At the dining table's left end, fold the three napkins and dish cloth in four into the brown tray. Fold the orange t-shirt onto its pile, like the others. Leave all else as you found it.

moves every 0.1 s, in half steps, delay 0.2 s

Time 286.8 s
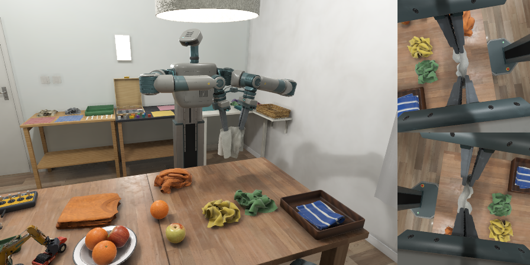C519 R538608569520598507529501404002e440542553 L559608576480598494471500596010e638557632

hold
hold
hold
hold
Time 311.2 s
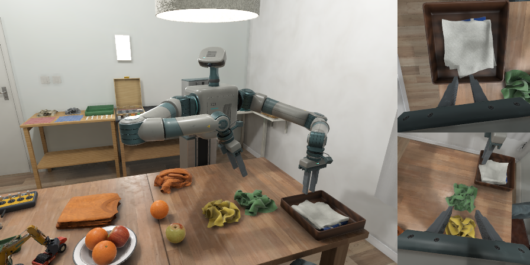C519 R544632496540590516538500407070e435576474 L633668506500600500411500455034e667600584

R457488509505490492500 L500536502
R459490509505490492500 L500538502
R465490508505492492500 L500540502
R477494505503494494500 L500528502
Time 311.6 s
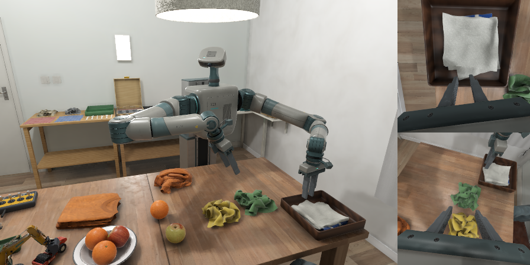C519 R537630497543588520543500410070e424577479 L633674506500600500411500455034e666604585

hold
hold
hold
hold
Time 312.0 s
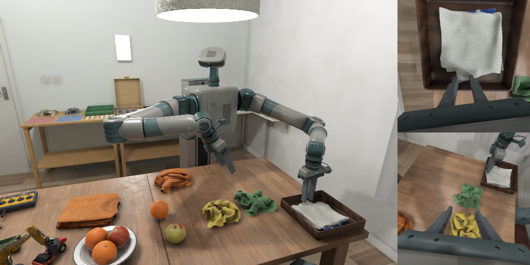C519 R534630498545587523545500411070e419577481 L633677506500600500411500455034e666606585

hold
hold
L502498502
R502498504 L504500504
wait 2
L500498502
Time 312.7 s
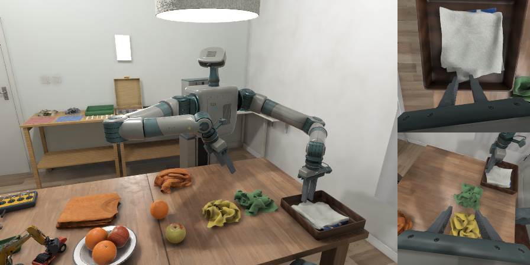C519 R535630498545587523545500411070e420577481 L634678506500600500411500455034e666606585

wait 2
L500500502
L500502502
L500506502
L500508500
L500510500
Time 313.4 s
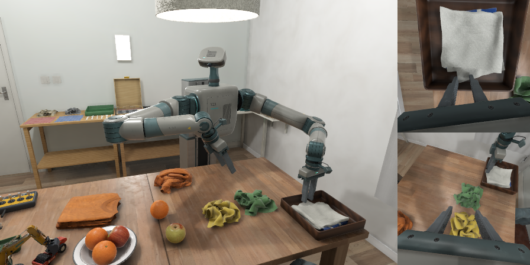C519 R535630498545587523545500411070e420577481 L634678506500600500411500455034e666606585

L500508502e498498496
L500508502
L500506502
L500508502
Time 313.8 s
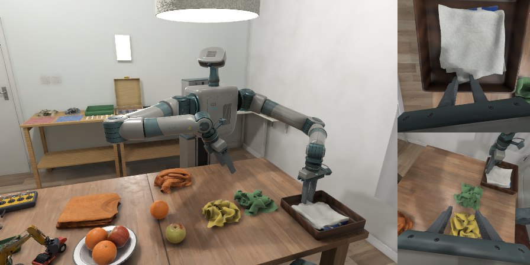C519 R535630498545587523545500411070e420577481 L634680506500600500411500455034e666606585

L500510502
L500498502
hold
hold
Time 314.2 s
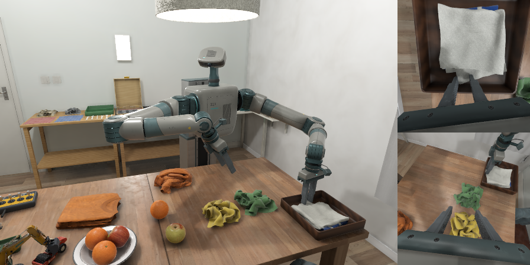C519 R534630498545587523545500411070e420577481 L634680506500600499411499455034e666607585

hold
hold
hold
L500502502
L500504502500500500490
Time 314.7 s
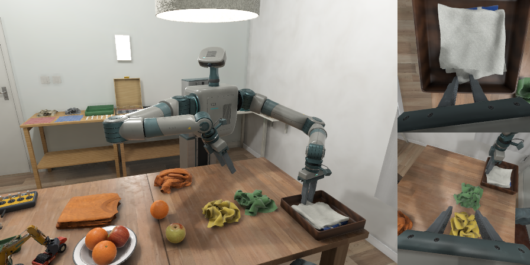C519 R535630498545587523545500411070e420577481 L633680506500600500411500455034e666606585

hold
L502504504500500500497
hold
L502504504500500500490
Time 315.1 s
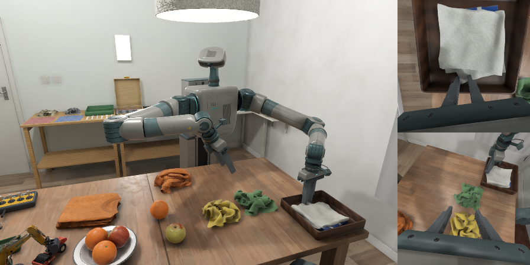C519 R534630498545587523545500411070e420577481 L633680506500600500411499455021e666607585

hold
L502504504500500500494
L502504504500500500494
L502504504500500500495
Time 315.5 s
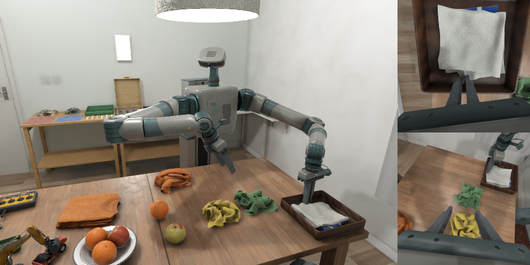C519 R534630498545587523545500411070e420577481 L633680506499600499411499455003e666607585

hold
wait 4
L500496502
L500488502
L500478500
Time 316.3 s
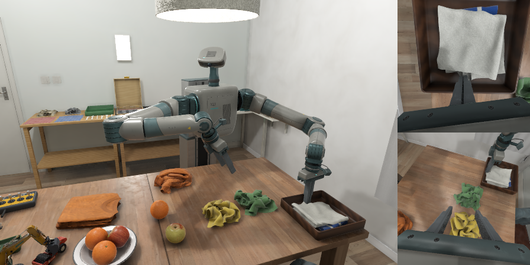C519 R535630498545587523545500411070e420577481 L633680506499600499411499455002e666607585

L500468500
L500464498502500498500
L498462498
L499458494
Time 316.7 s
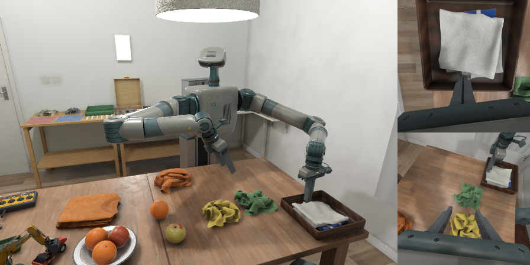C519 R535630498545587523545500411070e420577481 L634676505500600500411500455002e666605585

L501452492
L502446486
L502440482
L501436476
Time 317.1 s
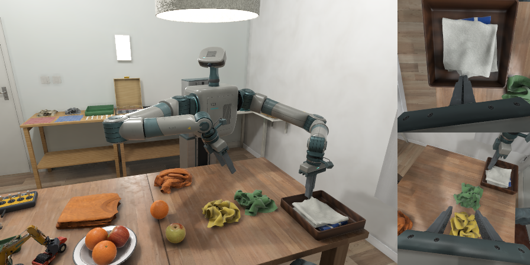C519 R535630498545587523545500411070e420577481 L634667503500600500411500455002e666601582

L501432474
L501430472e489458469
L501430472
L501432474
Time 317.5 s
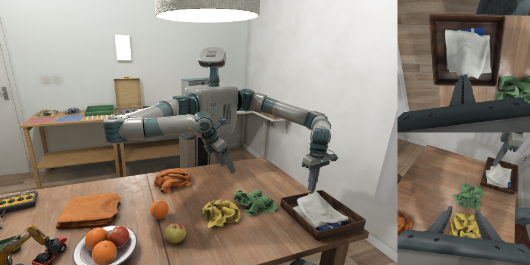C519 R535630498545587523545500411070e420577481 L634655498500600501411501455002e665595578

L501434476
L502436478
L500438478
L500440480
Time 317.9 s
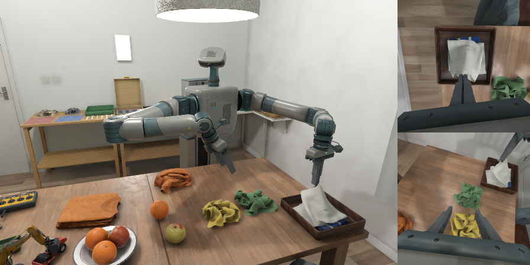C519 R535630498545587523545500411070e420577481 L634645494500600501411500455002e663588573

L500442480
L498442480
L498442480
L500442484
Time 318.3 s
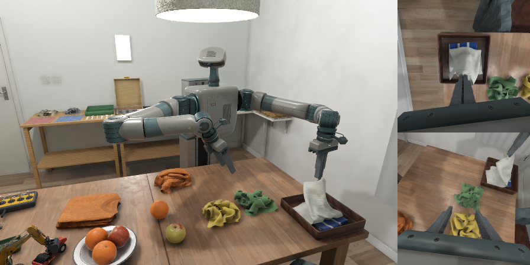C519 R535630498545587523545500411070e420577481 L634635490500600501411500455002e660582569

L500442486e486460480
Re504500496 L499442490e489450487
L501442494e491440491
L500442498e492448495
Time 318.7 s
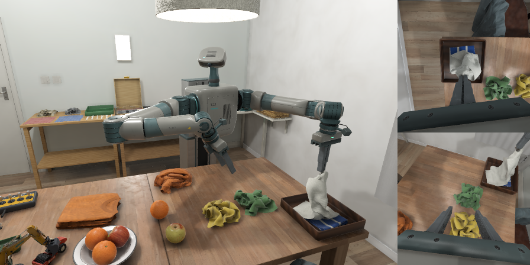C519 R535630498545587523545500411070e420577481 L633625487500600501411501455002e658575566

L502440500e492456497
L500440502e492454499
L500438502e490448499
L500438504e488446497
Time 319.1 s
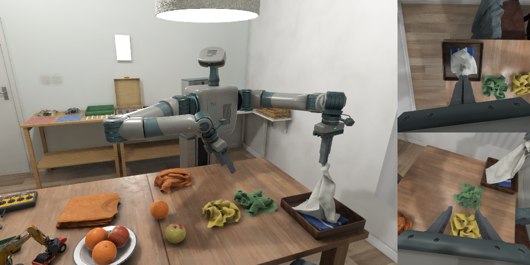C519 R535630498545587523545500411070e420577481 L634615486500600500411500455002e657566566

L500438504e488444501
L500438504e486442500
L502440502e486452500
L502458502e488470497
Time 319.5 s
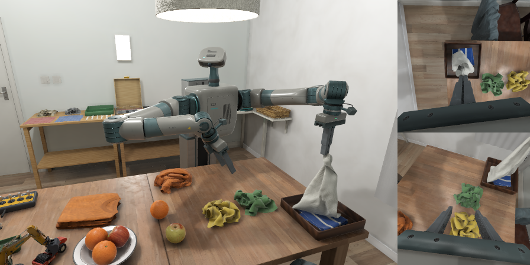C519 R535630498545587523545500411070e420577481 L633605486500600501411501455002e655555566

L502478504
hold
hold
hold
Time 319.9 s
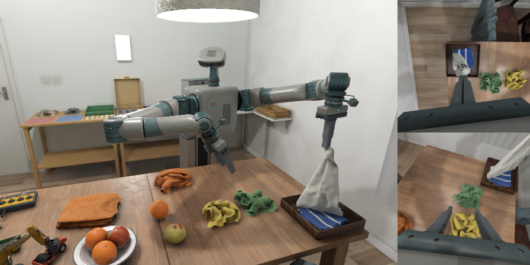C519 R535630498545587523545500411070e420577481 L634599486500600501411501455002e654551566

hold
hold
hold
hold
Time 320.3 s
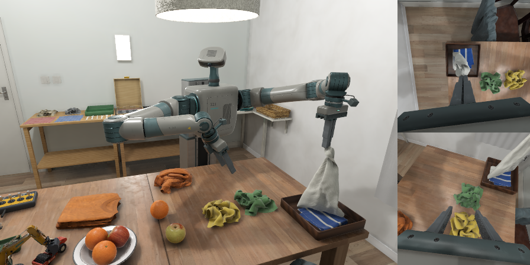C519 R535630498545587523545500411070e420577481 L634599486500600501411501455002e654551566

hold
R500494502 L500494502
R500482502e504486498 L500482502e496488496
R502466502e504470498 L500466504e496470496
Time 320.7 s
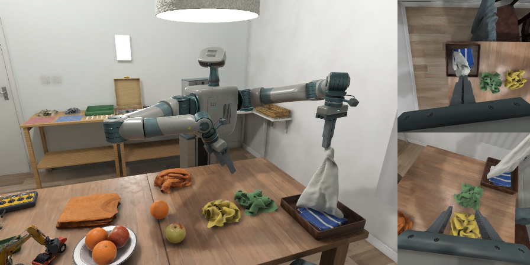C519 R534630498545587523545500411070e420577481 L634599486500600501411501455002e654551566

R502448504e504456496 L500448504e496456496
R502436504e504448496 L502438504e496446496
R500436504e504444498 L502436504e494444495
R500442502e504448498 L500442504e496448496
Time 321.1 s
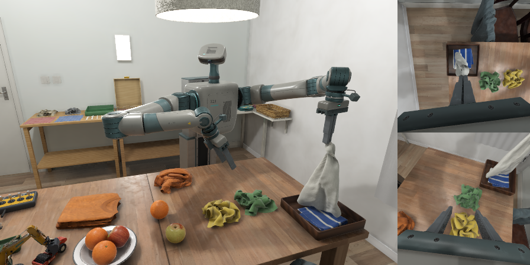C519 R535622498545587523545500411070e420570481 L634591486500600501411501455002e654544566

R500448502e504450498 L500448504e496452496
R502448502e504452498 L500448502e496454496
R502448504e504452498 L500448502e496452496
R502446504e504450498 L500446504e496450496
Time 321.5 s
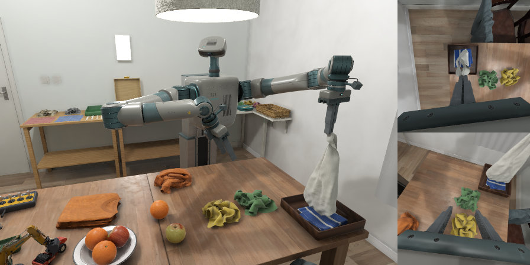C519 R534611498545587523545500411070e420561481 L634581486500600501411501455002e654535566

R500448504e504450498 L500448504e498452496
R500448502e504450498 L502448504e498452496
R502452502e504450498 L502452504e498452496
R502462502e504458498 L502462504e500460498
